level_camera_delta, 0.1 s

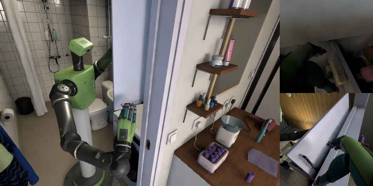R -34 416 563, 17 12 98, -9 -99 14, 96, tips 15 -12 123, 21 104 125, 4 106 125, -12 107 121, -28 104 102. L 159 146 929, 61 61 51, -66 4 75, 96, tips 15 12 123, 21 -102 125, 4 -106 125, -13 -106 122, -28 -104 102. Camera 1695, 3 46 89, 100 -6 0

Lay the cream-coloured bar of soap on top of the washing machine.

Rt500499500i500502499m500500500r500500500l500500500 Lt500500500i500496499m500501500r500500500l500500500
